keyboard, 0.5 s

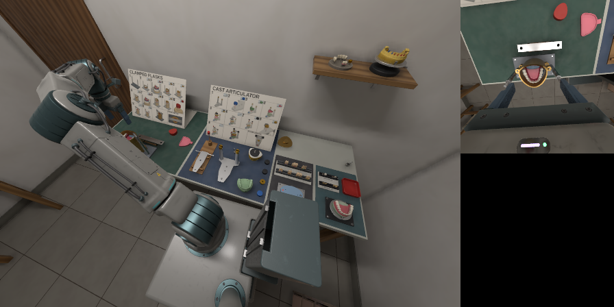R -531 494 570, 0 100 0, 94 0 -33, 95. Base. Head -74 54. Camera 733, 0 80 59, 100 0 0

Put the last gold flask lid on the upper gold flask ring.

> d104 r25 s10 e3 x48
